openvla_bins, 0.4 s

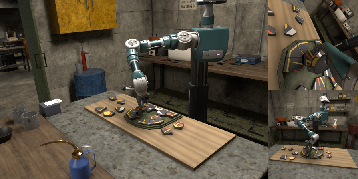R 45 120 1384, 7 94 32, 12 -33 94, 52, tips 16 15 125, 24 83 125, 7 80 125, -10 42 56, -22 41 51. Base. Camera 636, -6 -95 -32

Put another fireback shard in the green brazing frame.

131 135 124 126 97 119 97 128 128 128 128 128 128 128 128 128 128 128 128 128 128 128 128 128 128
